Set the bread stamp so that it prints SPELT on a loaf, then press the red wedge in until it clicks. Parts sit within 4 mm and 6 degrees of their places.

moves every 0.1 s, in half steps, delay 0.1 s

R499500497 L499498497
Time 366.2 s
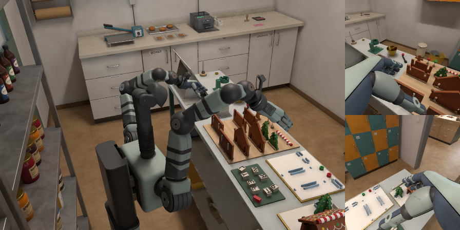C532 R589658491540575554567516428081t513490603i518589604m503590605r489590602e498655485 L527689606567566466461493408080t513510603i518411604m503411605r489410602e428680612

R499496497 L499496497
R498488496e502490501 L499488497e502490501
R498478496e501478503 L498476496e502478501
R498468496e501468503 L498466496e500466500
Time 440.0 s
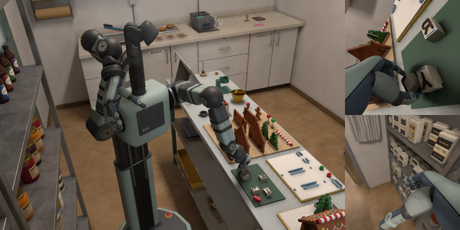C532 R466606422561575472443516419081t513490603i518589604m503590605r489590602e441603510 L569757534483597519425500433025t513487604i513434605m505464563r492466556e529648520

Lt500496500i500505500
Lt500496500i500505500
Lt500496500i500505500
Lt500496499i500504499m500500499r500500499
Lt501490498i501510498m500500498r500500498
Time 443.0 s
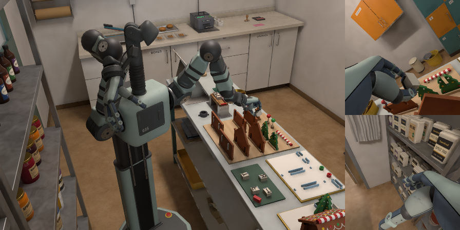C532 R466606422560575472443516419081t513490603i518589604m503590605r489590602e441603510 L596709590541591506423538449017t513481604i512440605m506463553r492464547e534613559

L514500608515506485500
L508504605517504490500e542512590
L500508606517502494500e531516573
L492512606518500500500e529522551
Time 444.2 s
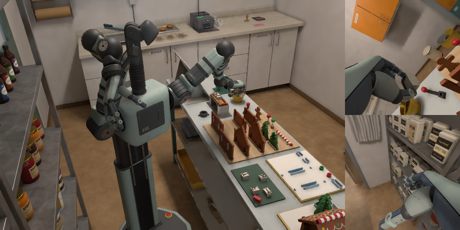C532 R466606423560575472443516419081t513490603i518589604m503590605r489590602e441603510 L587719656524592531413535465017t513481604i512440605m506463553r492464547e553627596

L436520582499506530500e518548546
L432520582497506530500
L431522576493506528500
L427526572490506525500e504568563
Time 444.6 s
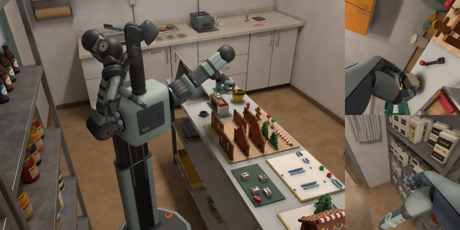C532 R466606423560575472443516419081t513490603i518589604m503590605r489590602e441603510 L570725676502596528405511469017t511481604i512440605m506463553r492464547e555639611

L441532555490506519500e505568551
L469538527495504512500
L487532507
L496516500
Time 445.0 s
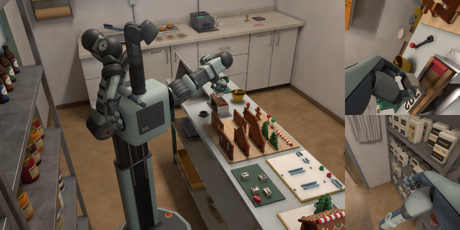C532 R466606423560575472443516419081t513490603i518589604m503590605r489590602e441603510 L562732684493597523404499472017t511481604i512440605m506463553r492464547e556649618

hold
hold
hold
hold
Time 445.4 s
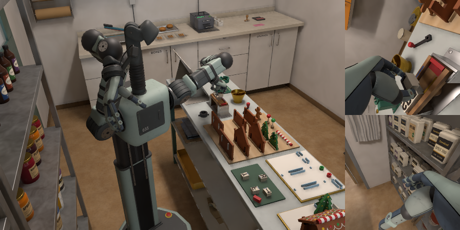C532 R466606423560575472443516419081t513490603i518589604m503590605r489590602e441603509 L562733684493597524404500472017t511481604i512440605m506463553r492464547e556650619

hold
L496498500
hold
hold
hold
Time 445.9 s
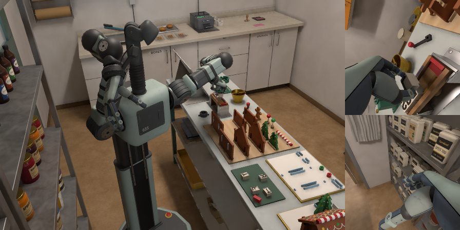C532 R466606423560575472443516419081t513490603i518589604m503590605r489590602e441603510 L562733684493597524404500472017t511481604i512440605m506463553r492464547e556650619

L498510502
L500522504
L500528504e503524506
L496526502e506526505
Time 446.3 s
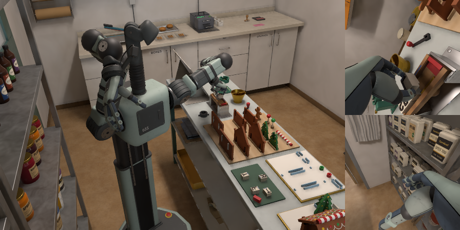C532 R466606423560575472443516419081t513490603i518589604m503590605r489590602e441603509 L562737684493597524404500472017t511481604i512440605m506463553r492464547e556653620

L496522500t502483496
L498518500
L496512504
L493506505t502487497i502513497
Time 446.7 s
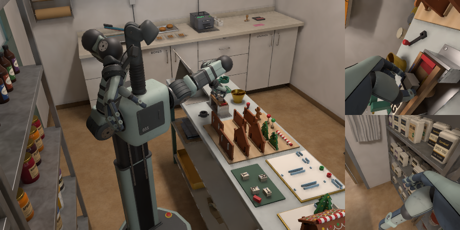C532 R466606423560575472443516419081t513490603i518589604m503590605r489590602e441603510 L562741685493597524404500472017t512481604i512440605m506463553r492464547e556656621

Lt501495499i501505499
Lt499500500i500499500
Lt500501500
Li500499500
Lt500501500
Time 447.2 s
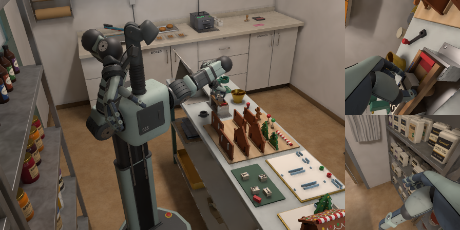C532 R466606423560575472443516419081t513490603i518589604m503590605r489590602e441603510 L562742685493597524404500472020t512483604i512439605m506463553r492464547e556656622

Lt500503500i500497500
Lt500507500i500493500m500501503r500501502
Lt500508500i500490500m500501506r500501504
Lt501506500i501494500m500501507r500501504
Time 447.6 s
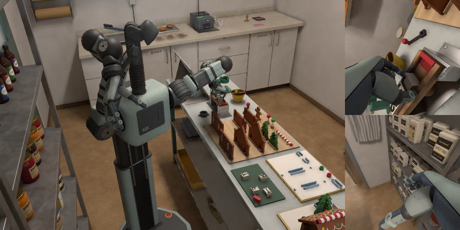C532 R466606423560575472443516419081t513490603i518589604m503590605r489590602e441603510 L562742685493597524404500472026t512487604i512434605m506463554r492465548e556656622

Lr500501505
Lm500500504r500501505
hold
hold
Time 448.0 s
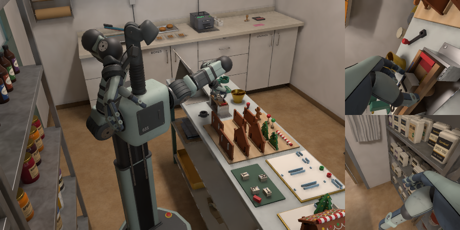C532 R466606423560575472443516419081t513490603i518589604m503590605r489590602e441603510 L562742685493597524404500472032t512492604i513430605m506464561r492466554e556656622

Lm500500501r500500501
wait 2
L498490500
L498480500
L498470500
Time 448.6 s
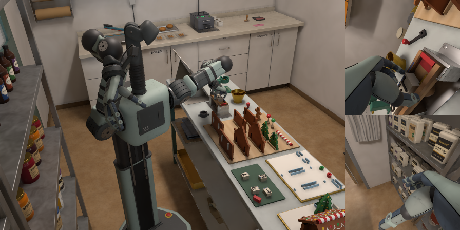C532 R466606423560575472443516419081t513490603i518589604m503590605r489590602e441603510 L562740685493597524404500472032t512492604i513430605m506464562r492466555e556655621

L498462496500502498500
L512450479501506494500
L530442459503510488500
L544450436505516484500
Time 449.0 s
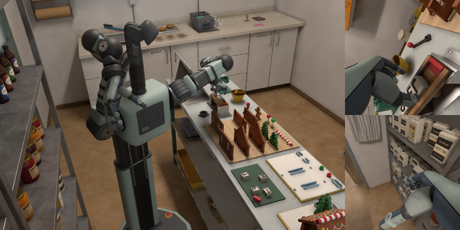C532 R466606423560575472443516419081t513490603i518589604m503590605r489590602e441603510 L564731682497597525403503475032t512492604i513430605m506464562r492466555e557650616

L554466419504520482500t500498500i499502500
L556474411504520480500i500501500e500454458
L554476413504520480500t500493500i500506500e487444469
L550474412502522482500t500499500i500501500e485448470
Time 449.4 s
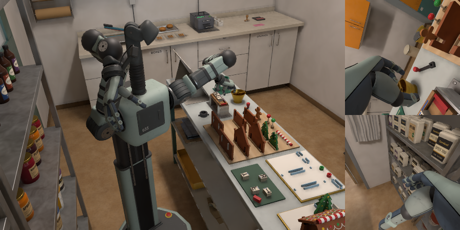C532 R466606423560575472443516419081t513490603i518589604m503590605r489590602e441603510 L576724666511596527402515487031t513491604i513431605m506464562r492466555e558642609

L546474412501522484500t500497500i500503500
L547474408502522482500t500501500i500499500
L543474408501522484500e484464476
L541474405499522486500e476458482
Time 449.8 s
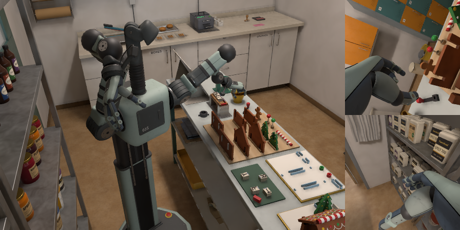C532 R466606423560575472443516419081t513490603i518589604m503590605r489590602e441603510 L589718644531592525405530506027t513488604i513433605m506464562r492466555e554630600

L537474403499524486500e480466478
L533474405499522488500e489476471
L531476402499522490500e493480463
L527480400499524492500
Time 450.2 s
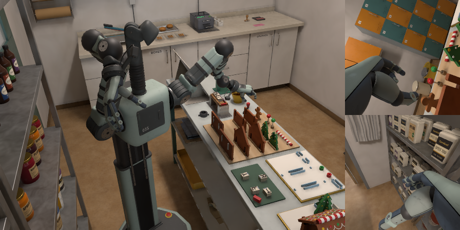C532 R466606423561575472443516419081t513490603i518589604m503590605r489590602e441603510 L598712622543588519411539522027t512488604i513433605m506464562r492466555e551624594

L526482396499524492500i500501500
L522486396499524494500
L516492395496526496500
L512494397496526500500
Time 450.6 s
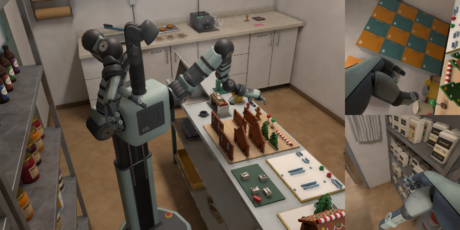C532 R466606423560575472443516419081t513490603i518589604m503590605r489590602e441603510 L604709598550586510418544538027t512488604i513433605m506464562r492466555e550621585

L510494394498526502500
L506496392498528504500
L502498392497528506500
L498506395497528510500
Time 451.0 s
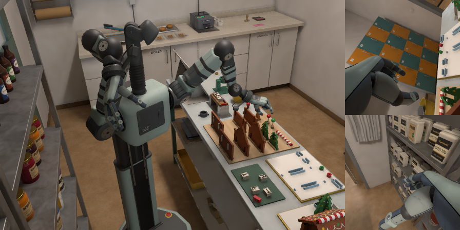C532 R466606423560575472443516419081t513490603i518589604m503590605r489590602e441603510 L606709574549587498427543553027t512488604i513433605m506464562r492466555e548620572

L495516397499528512500e496512437
L491528401499528514500e500520440
L487536400498528518500
L485540404498526518500
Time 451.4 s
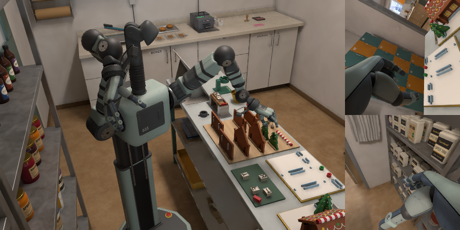C532 R466606423560575472443516419081t513490603i518589604m503590605r489590602e441604510 L605714550539591487436536568027t512488604i513433605m506464562r492466555e547624560

L483544404500526520500
L481546406502526522500
L479544406502526524500
L476544407504526526500
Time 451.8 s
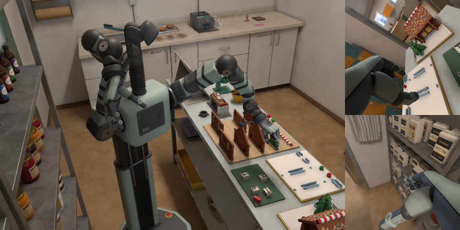C532 R466606423560575472443516419081t513490603i518589604m503590605r489590602e441604510 L601724529520596482446526580027t512488604i513433605m506464562r492466555e548631550

L472546407503524528500
L472544413505522529500
L472544415507522529500
L471546419507520531500
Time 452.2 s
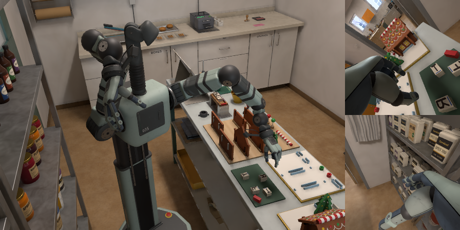C532 R466606423560575472443516419081t513490603i518589604m503590605r489590602e441604510 L595735508495599485458511590027t512488604i513433605m506464562r492466555e551641543

L472546429507516529500
L482546456504510518500
L492544483501504508500
L494526497
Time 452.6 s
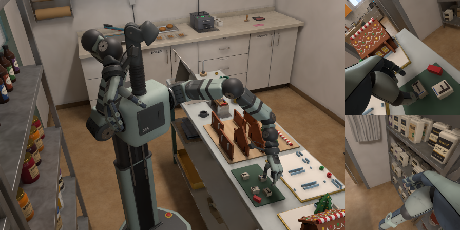C532 R466606422560575472443516419081t513490603i518589604m503590605r489590602e441604510 L590744496476597491466500594027t512488604i513433605m506464562r492466555e554651540

hold
hold
hold
L498514498500502498500
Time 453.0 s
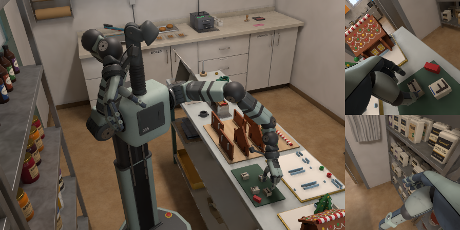C532 R466606423560575472443516419081t513490603i518589604m503590605r489590602e441603510 L590748496475596491466500594027t512488604i513433605m506464562r492466555e555654540

L500528496
L500530498500502500500
L498526500
L498522502
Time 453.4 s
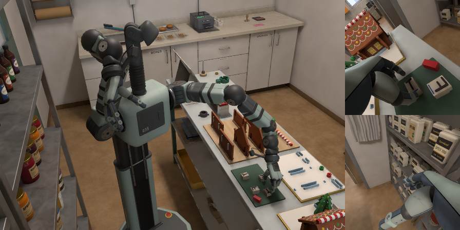C532 R466606422560575472443516419081t513490603i518589604m503590605r489590602e441604510 L590754495475597492468500595027t512488604i513433605m506464562r492466555e556659540

L498518502
hold
L498500500
L498498500t500498500i500502500
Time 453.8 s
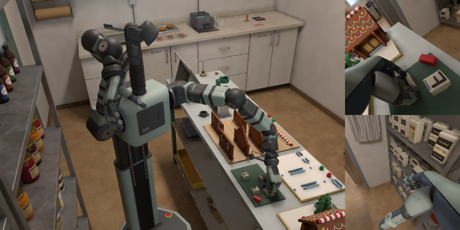C532 R466606423560575472443516419081t513490603i518589604m503590605r489590602e441603510 L590757495476597491468500595027t512488604i513433605m506464562r492466555e556662540

Lt500495500i500505500
Li500505500
Lt500495500i500505500
Lt500496500i500505500
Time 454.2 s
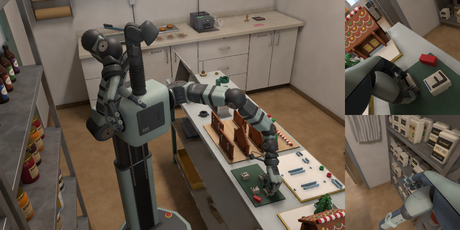C532 R466606423560575472443516419081t513490603i518589604m503590605r489590602e441604510 L590757495476597492468500595020t513484604i513439606m506464562r492466555e556662540

Lt500496500i500506500
Lt500497499i500504499
Lt501491498i501510497m500500498r500500499
Lt501484496i502515495m500500497r500500497
Lt501483496i502516496
Lt501482496i502516496m500500497
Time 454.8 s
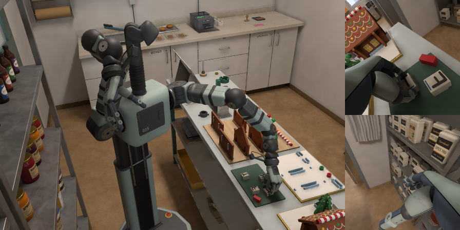C532 R466606423560575472443516419081t513490603i518589604m503590605r489590602e441604510 L590757495476597492468500595018t513483604i513441605m506464560r492466554e556662540

Lm500500497r500500498
Lr500500498
Lm500500497r500500498
hold
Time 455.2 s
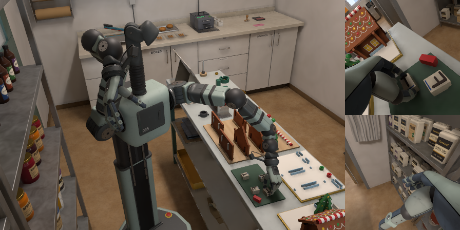C532 R466606423560575472443516419081t513490603i518589604m503590605r489590602e441604510 L590757495476597492468500595017t512482604i512441605m506464556r492466551e556662540

L498492500m500500497r500500498
L498468500
L498440504
L501428516497492494500m500499499r500499499e480438496
